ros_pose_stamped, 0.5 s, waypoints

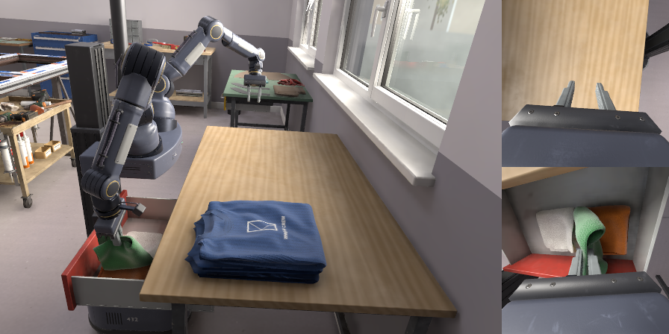R 88 -513 791, 1 28 -96, -3 -96 -28, 9. L 486 396 1012, -1 -42 -91, -100 2 0, 40. Base. Camera 424 -1348 1421, 4 91 -41, 100 -1 7
right_pose: {position: {x: 0.0881, y: -0.5132, z: 0.7914}, orientation: {x: -0.990, y: 0.013, z: -0.002, w: 0.142}}
right_gripper: {position: 0.0092}
left_pose: {position: {x: 0.4860, y: 0.3956, z: 1.0120}, orientation: {x: 0.684, y: -0.697, z: 0.151, w: 0.152}}
left_gripper: {position: 0.0402}
base: {forward: 0.0000, left: 0.0000, turn_left: 0.000}

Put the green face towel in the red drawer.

right_pose: {position: {x: 0.0866, y: -0.5546, z: 0.7624}, orientation: {x: -0.988, y: 0.013, z: -0.001, w: 0.154}}
right_gripper: {position: 0.0060}
left_pose: {position: {x: 0.4860, y: 0.3954, z: 1.0121}, orientation: {x: 0.684, y: -0.697, z: 0.151, w: 0.153}}
base: {forward: 0.0001, left: 0.0000, turn_left: 0.000}
